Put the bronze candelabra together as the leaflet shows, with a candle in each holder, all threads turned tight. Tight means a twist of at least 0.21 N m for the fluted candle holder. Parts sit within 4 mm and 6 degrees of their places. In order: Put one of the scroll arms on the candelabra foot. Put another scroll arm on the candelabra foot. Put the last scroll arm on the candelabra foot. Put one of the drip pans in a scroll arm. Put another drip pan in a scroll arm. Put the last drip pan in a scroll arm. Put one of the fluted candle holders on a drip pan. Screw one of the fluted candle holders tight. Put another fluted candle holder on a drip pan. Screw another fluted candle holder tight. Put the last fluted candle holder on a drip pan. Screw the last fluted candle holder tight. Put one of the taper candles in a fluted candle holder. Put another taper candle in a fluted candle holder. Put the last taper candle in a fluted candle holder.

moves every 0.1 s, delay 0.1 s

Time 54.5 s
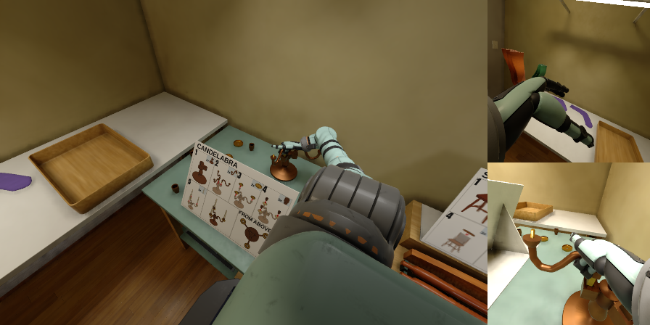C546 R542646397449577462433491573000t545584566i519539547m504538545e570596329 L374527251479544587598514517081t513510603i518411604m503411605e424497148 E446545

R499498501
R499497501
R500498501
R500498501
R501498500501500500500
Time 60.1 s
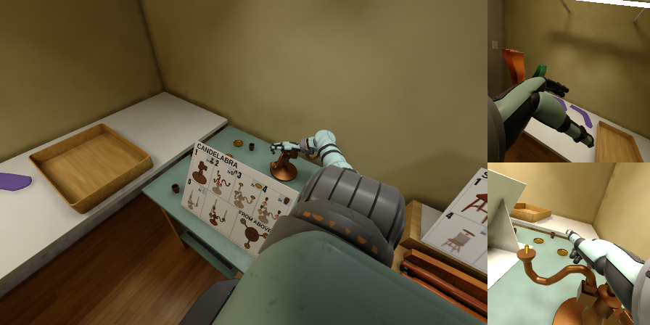C546 R540645399447581474433479571000t554580567i519568588m504571593e570598326 L374527252479544587598514517081t513510603i518411604m503411605e424497148 E446545

R500475497
R503473488501500499500
R506474476502500498500
R510483461503499498500
R514494449503499497500
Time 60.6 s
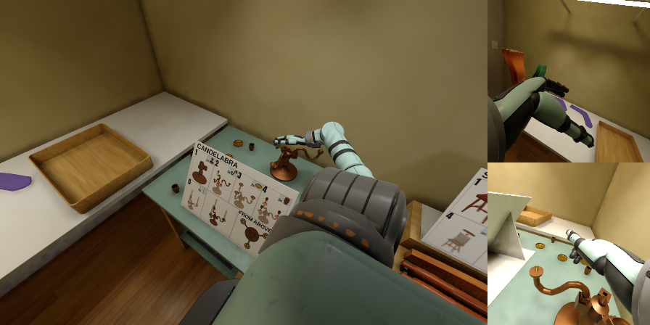C546 R543634389450584477432479570000t554580567i519568588m504571593e583598313 L374527252479544587598514517081t513510603i518411604m503411605e424497148 E446545

R515501445503499496500
R515505444503498496500
R515508444503498496500
R515510445503499496500
R515511445503499496500
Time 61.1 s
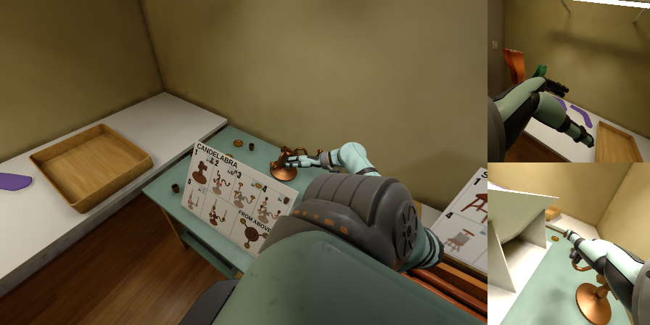C546 R552637360459589482429481568000t554580567i519568588m504571593e593600282 L374527252479544587598514517081t513510603i518411604m503411605e424497148 E446545

R515512445503498496500
R515514446503498496500e491500446
R515516447503499496500
R514518447503499496500
R514520449503498496500
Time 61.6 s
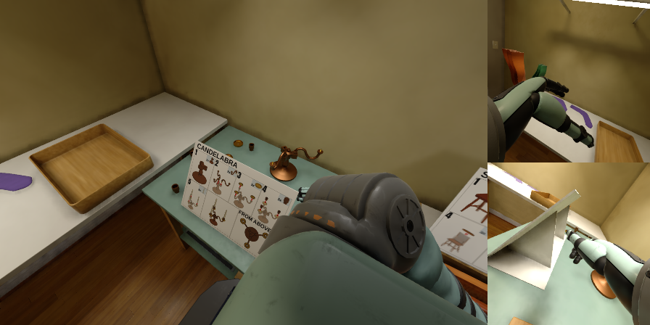C546 R560646331466594489427482565000t554580567i519568588m504571593e587599251 L374527252479544587598514517081t513510603i518411604m503411605e424497148 E446545

R512522456503498497500
R510523464502499498500
R506524477500499498500
R502523489e496501497
R501514496500500499500e501499500
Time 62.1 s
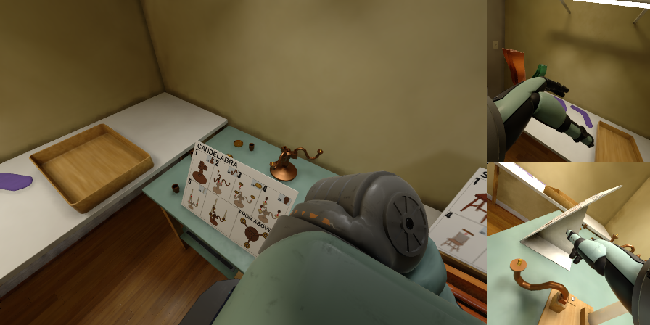C546 R565659314470595492425482563000t554580567i519568588m504571593e580599240 L374527252479544587598514517081t513510603i518411604m503411605e424497149 E446545

R501504499
hold
hold
hold
hold
R500499502
